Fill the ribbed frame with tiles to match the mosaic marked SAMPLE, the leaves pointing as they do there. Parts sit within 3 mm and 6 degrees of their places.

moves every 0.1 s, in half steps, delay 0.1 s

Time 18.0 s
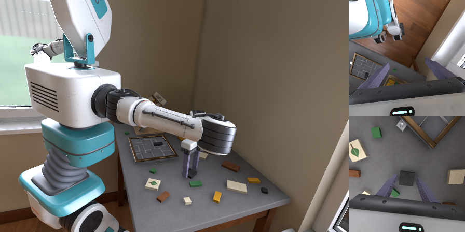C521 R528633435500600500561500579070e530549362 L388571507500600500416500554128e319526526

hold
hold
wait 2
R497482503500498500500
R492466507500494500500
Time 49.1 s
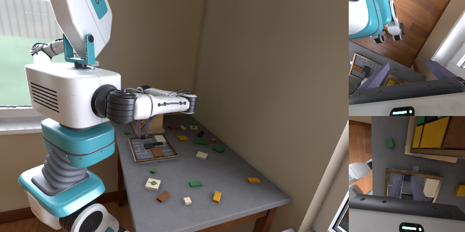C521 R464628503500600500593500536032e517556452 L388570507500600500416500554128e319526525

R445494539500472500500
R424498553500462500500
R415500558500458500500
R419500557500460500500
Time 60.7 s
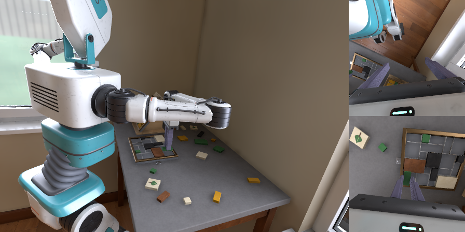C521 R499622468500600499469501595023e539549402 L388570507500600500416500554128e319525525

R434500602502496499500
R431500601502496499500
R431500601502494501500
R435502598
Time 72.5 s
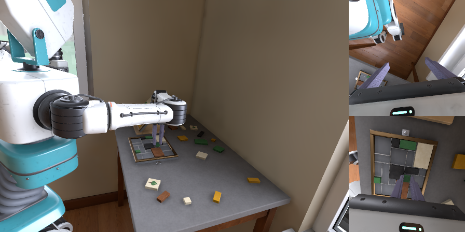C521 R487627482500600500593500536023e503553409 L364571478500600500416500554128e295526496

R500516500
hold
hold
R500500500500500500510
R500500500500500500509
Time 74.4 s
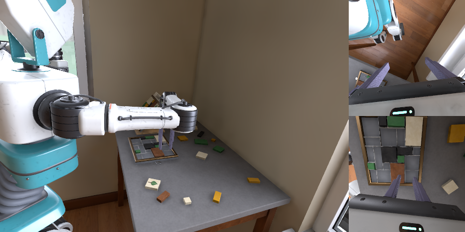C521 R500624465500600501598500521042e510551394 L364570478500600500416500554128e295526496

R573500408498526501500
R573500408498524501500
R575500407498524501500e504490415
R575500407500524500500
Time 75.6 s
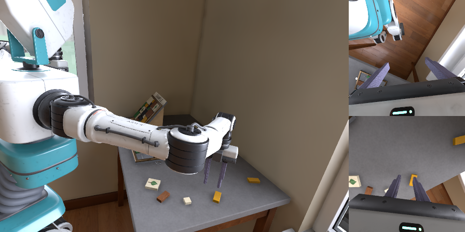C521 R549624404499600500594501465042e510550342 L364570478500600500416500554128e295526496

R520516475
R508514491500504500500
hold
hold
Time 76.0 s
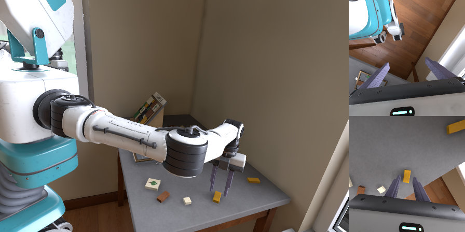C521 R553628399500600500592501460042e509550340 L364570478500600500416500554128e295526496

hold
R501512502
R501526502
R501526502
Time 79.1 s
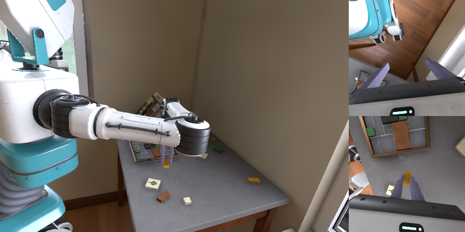C521 R498622435500600500600500509023e514550360 L364571478500600500416500554128e295526496

R404500564500476500500
R404500562500476500500
R407500559502476501500
R426508547502480501500
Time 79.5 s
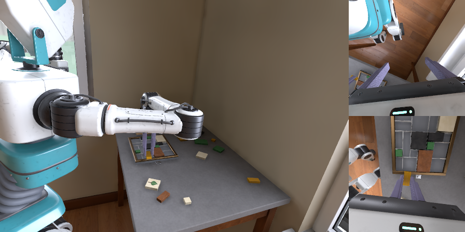C521 R476622449501600499596499528023e513551382 L364571478500600500416500554128e295525496

R451516531501488502500e486504550
R476516517501494502500
R492510507
R500506500
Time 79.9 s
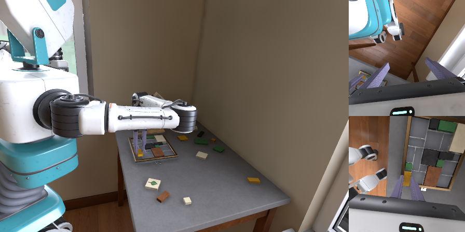C521 R467625455500600500593500536023e510552394 L364571478500600500416500554128e295526496

R502504499
hold
R500502500
hold
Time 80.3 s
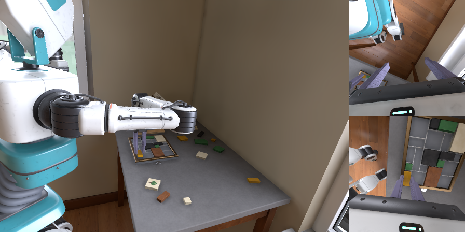C521 R467626455500600500593500536023e510552394 L364571478500600500416500554128e295526496

hold
hold
R500506500
R500514500
R500520500
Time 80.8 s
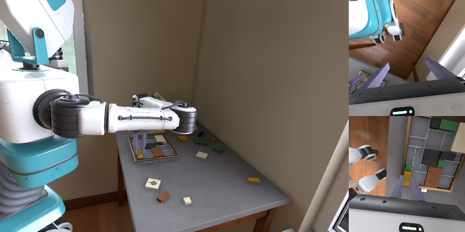C521 R467627455500600500593500536023e510553394 L364571478500600500416500554128e295526496

R500520500
R500514500
hold
hold
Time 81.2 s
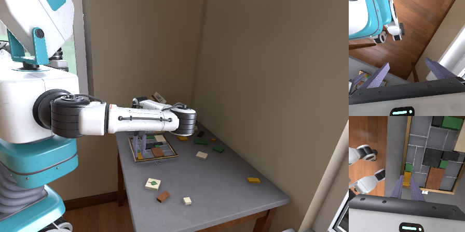C521 R467630455500600500593500536023e510555394 L364570478500600500416500554128e295526496

hold
R500500500500500500510
R500500500500500500509
hold
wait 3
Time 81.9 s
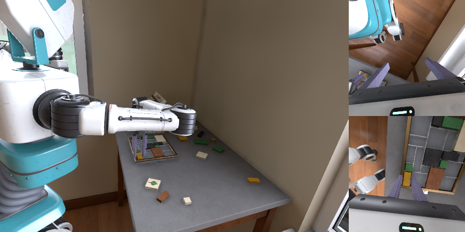C521 R467630455500600500593500536033e510555394 L364571478500600500416500554128e295526496

hold
hold
R503482495500502500500
R507466490500506500510
R514472475500512500500
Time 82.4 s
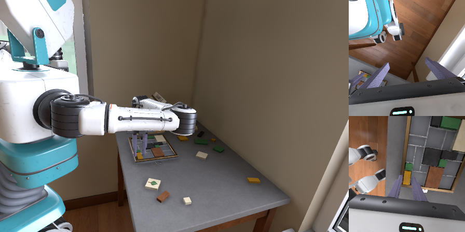C521 R468627455500600500594500535032e510554394 L364571478500600500416500554128e295526496

R524484455500520500500
R541492427500534500500
R555498405500548500500
R560500393498552501500
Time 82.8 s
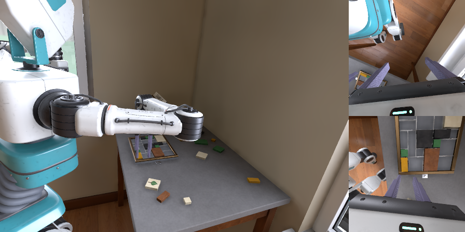C521 R475624442500600501599500514042e513552381 L364571478500600500416500554128e295526496

R560500391498552501500
R560502393498552501500
R560502393498552501500
R560500393498552499500
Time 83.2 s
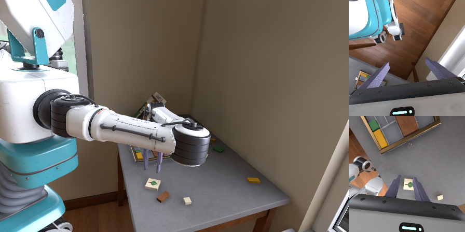C521 R488624418500600500597500474042e512551350 L364571478500600500416500554128e295526496

R557500396499550498500
R547508417500538500500
R532514445498526501500
R517516472498514499500
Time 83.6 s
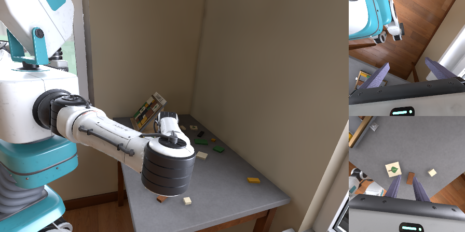C521 R499625398500600501583501444042e501548324 L364570478500600500416500554128e295526496

R507514490
hold
R500502500
hold
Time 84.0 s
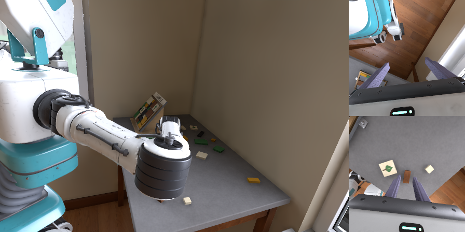C521 R501628395500600500580500440042e498547321 L364570478500600500416500554128e295526496

hold
R500514500500504500500
R499526498500506500500
R499526498
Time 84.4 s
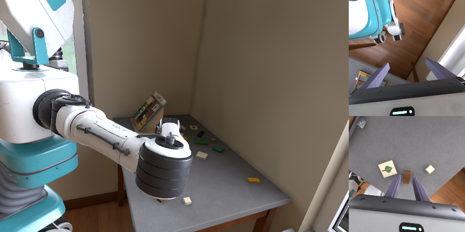C521 R501630395500600500579500439042e499547322 L364571478500600500416500554128e295526496

R500518500
hold
hold
R498500501501500502472
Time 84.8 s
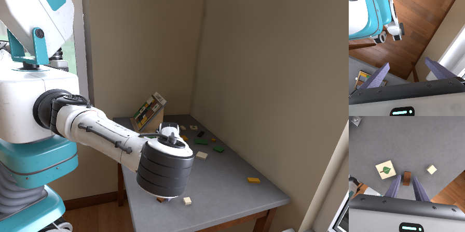C521 R501633395501600500579500438042e499547322 L364570478500600500416500554128e295526496

hold
hold
hold
hold
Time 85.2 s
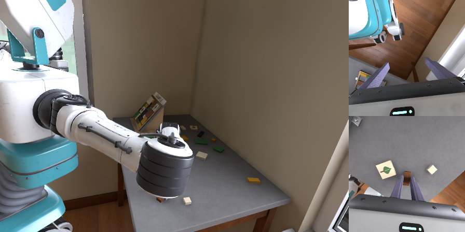C521 R500633395500600500579500438023e499547322 L364571478500600500416500554128e295526496

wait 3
R499484504
R497466509500496500500
R488460522498490499500
R479464542498484501500
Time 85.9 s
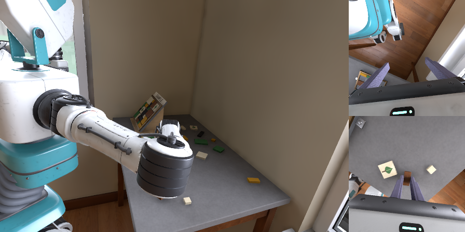C521 R500629396500600500580500439023e499547322 L364570478500600500416500554128e295526496

R465470571500476500500
R452476593500466500500
R446486601500462500500e553506622
R449496603500462500500e540498628
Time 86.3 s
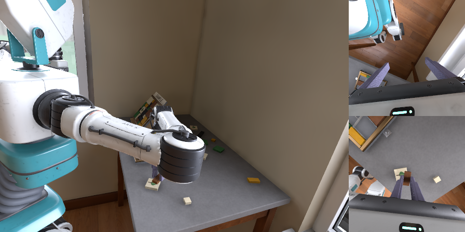C521 R493623411500600499590499455023e508550338 L364570478500600500416500554128e295526496

R449500603502462501500
R446502601502462501500
R447500603502462501500
R447500603502462499500
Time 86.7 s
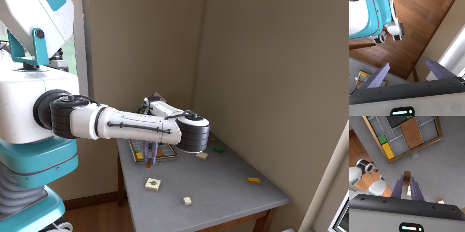C521 R481622434500600499599500483023e514550367 L364570478500600500416500554128e295526496

R446500601502462499500
R447500603502462499500e471496613
R447500603501462502500
R450500598501464502500
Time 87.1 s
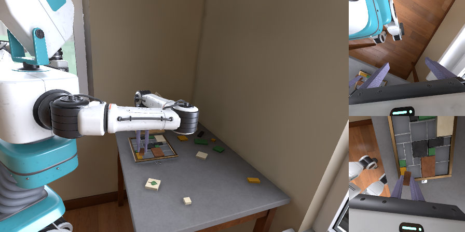C521 R469622456500600499599500513023e510551394 L364571478500600500416500554128e295526496

R460508576502472499500
R475516551504480499500
R489516526
R497510509502496501500
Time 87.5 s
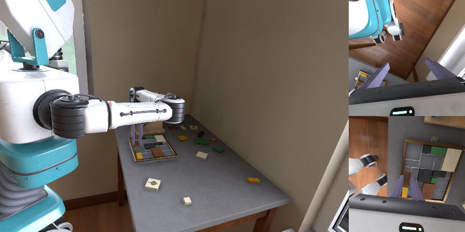C521 R460624474500600499594500534023e501552412 L364571478500600500416500554128e295526496

R499506502
R502504499
hold
R500502500
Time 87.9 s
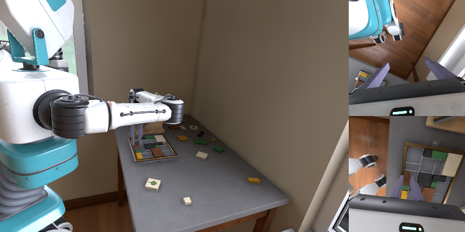C521 R460626475500600500593500536023e501553412 L364570478500600500416500554128e295526496

hold
hold
hold
R499508498
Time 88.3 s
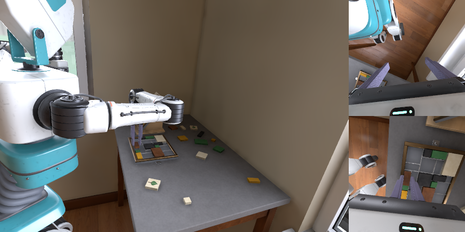C521 R460626475500600500593500536023e501553412 L364571478500600500416500554128e295526496

R499516498
R500520500
R501520502500502500500
hold
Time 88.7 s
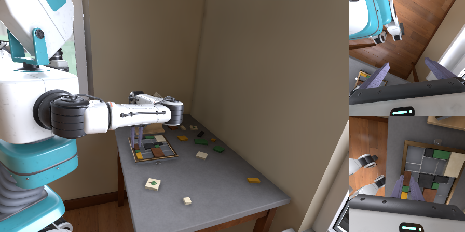C521 R460629475500600500593500536023e501554412 L364571478500600500416500554128e295526496

hold
R500502500
hold
R500502500500500500510
R500500500500500500509
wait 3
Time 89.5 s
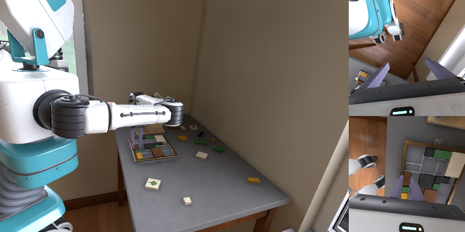C521 R460630475500600500594500535024e501555412 L364571478500600500416500554128e295526496

hold
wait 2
R501482496
R505466490500500500510
R517470480
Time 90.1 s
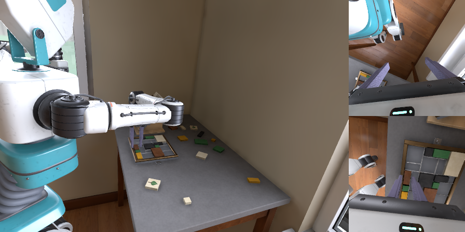C521 R460628474500600500594500535032e501554412 L364571478500600500416500554128e295526496

R531484464
R548494438498502501500
R563498417
R570500406500502500500
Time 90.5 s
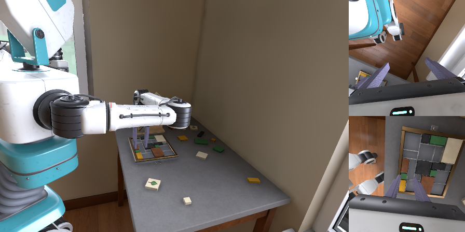C521 R468624464500600500594500535042e507552403 L364571478500600500416500554128e295526496

R572502406500502500500
R572502406498502499500e522488389
R570500406498504499500
R571498408
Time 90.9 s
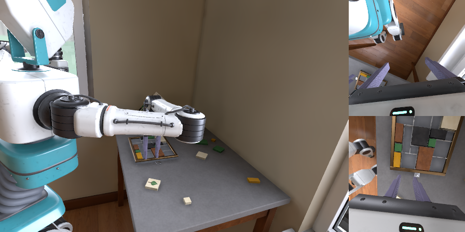C521 R483624445500600500594500533042e514551377 L364570478500600500416500554128e295526496

R571500408498502501500
R571500408498502501500
R570500406
R570500406498502499500
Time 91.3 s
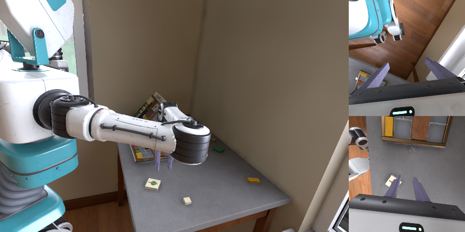C521 R500624422500600501595500531042e512550351 L364571478500600500416500554128e295526496

R573500408498504499500
R573500408
R567502409500502500500
R554508428
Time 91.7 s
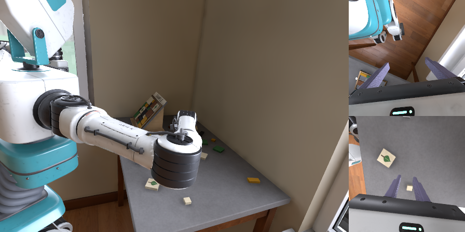C521 R516624401500600500596500530042e504549330 L364571478500600500416500554128e295526496

R536514454498502499500
R520516477
R508514491
hold
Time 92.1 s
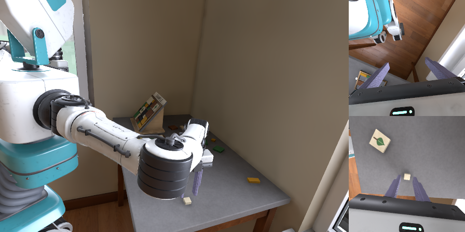C521 R523627392500600500596500528042e499548322 L364571478500600500416500554128e295526496

hold
hold
R500514500
R502526499502498499500
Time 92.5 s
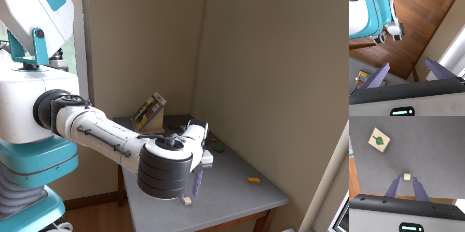C521 R523628392500600499596500528042e499548322 L364571478500600500416500554128e295526496

R502526499
R502518499500500500500
hold
R500502500
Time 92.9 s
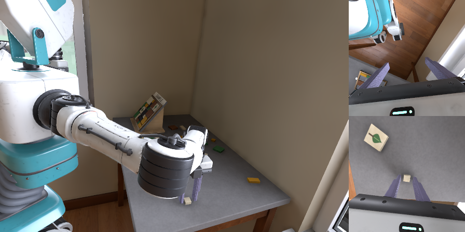C521 R523633392500600500596500529042e500548323 L364570478500600500416500554128e295526496

R500500500500500500472
hold
hold
hold
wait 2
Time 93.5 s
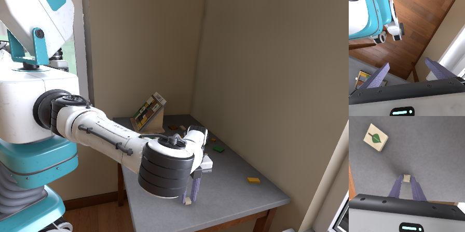C521 R523633392500600500596500529023e500548323 L364571478500600500416500554128e295526496

hold
hold
R497484503500502500500
R495466510500506500500
R486460523500512500500
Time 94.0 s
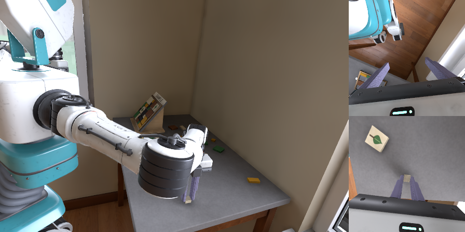C521 R523630392500600500596500528023e500548323 L364570478500600500416500554128e295526496

R475464541500522500500
R460470568500538500500
R446476591500550500500
R440486601500554500500e545504589
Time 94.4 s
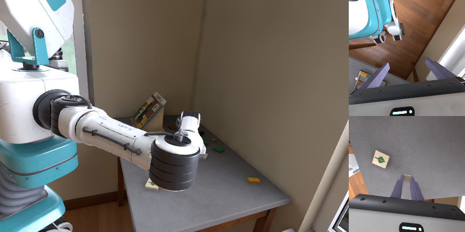C521 R516623404500600500600500506023e503548328 L364570478500600500416500554128e295526496

R441496603501556502500e541502598
R440502601502556501500e534502602
R440502599502556499500e525502605
R438498600502556499500e516502612
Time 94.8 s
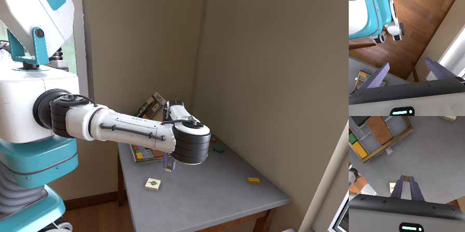C521 R502622427500600499593500464023e512549350 L364571478500600500416500554128e295525496

R438500602502556499500e508502612
R440500601502556499500
R440500601502558501500
R440500599502558501500
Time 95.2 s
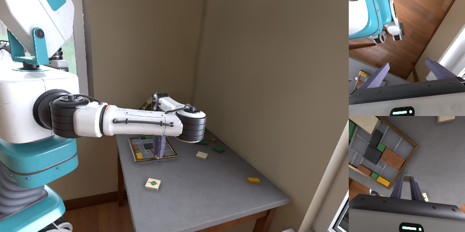C521 R489622449500600499570499428023e514550376 L364570478500600500416500554128e295525496

R442502594502554499500
R454508576502542499500
R470514553502528499500
R485514525502514499500
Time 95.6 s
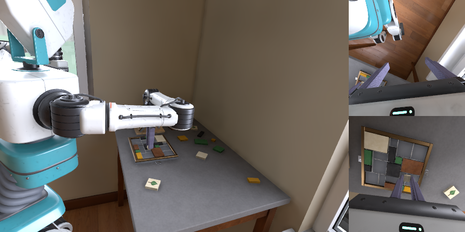C521 R477623468500600499540499408023e508552399 L364571478500600500416500554128e295526496

R494510508
R501506502501502502500
R502504499
R500504500500500500500
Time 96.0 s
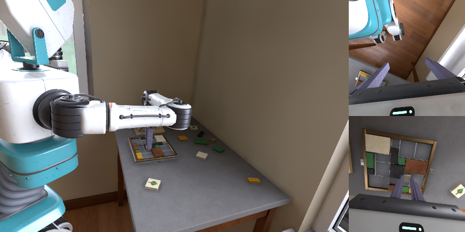C521 R476625470500600500535500407023e507553402 L364571478500600500416500554128e295526496

hold
hold
hold
R501508498
R501516498
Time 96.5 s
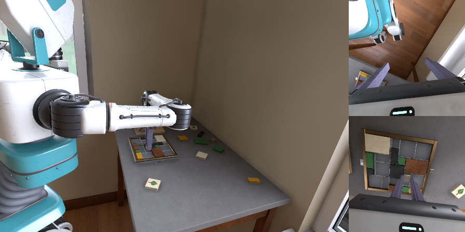C521 R476626470500600500536500407023e507553402 L364571478500600500416500554128e295526496

R502518499
R500516500
R498510501
R500504500
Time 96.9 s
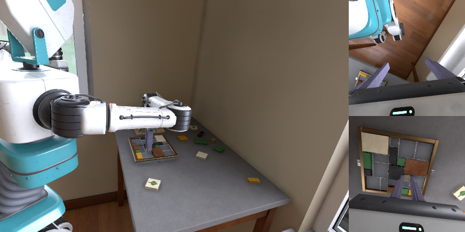C521 R476629470500600500536500407023e507555402 L364571478500600500416500554128e295526496

hold
hold
R500500500500500500510
R500500500500500500509
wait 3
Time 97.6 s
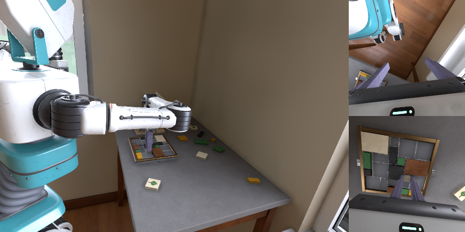C521 R476629470500600500536500407023e507555402 L364571478500600500416500554128e295526496

hold
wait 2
R501482496
R503468489500502500538
R505474476500508500500e512482476
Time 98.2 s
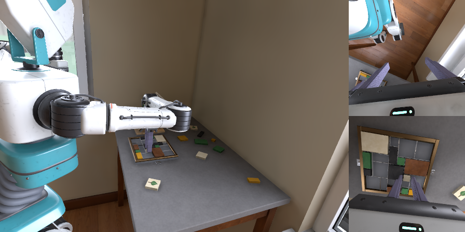C521 R476628470500600500536500407032e507554401 L364571478500600500416500554128e295526496

R510488457500512500500e517486459
R516496428500518500500
R522500404500526500500
R523500395500528500500
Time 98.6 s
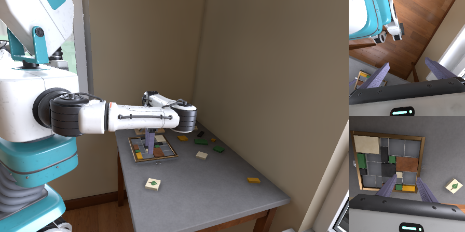C521 R479624460500600500527500404070e511552392 L364571478500600500416500554128e295525496

R523500393498528501500
R523500393498528501500
R523500393498528501500
R523502393498530501500
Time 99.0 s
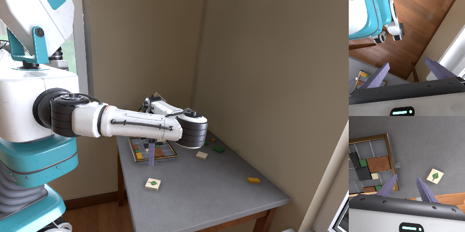C521 R483624439500600501508501400070e514551367 L364571478500600500416500554128e295525496

R522502398498528501500
R516508420498522501500
R511514447498514501500
R506516471
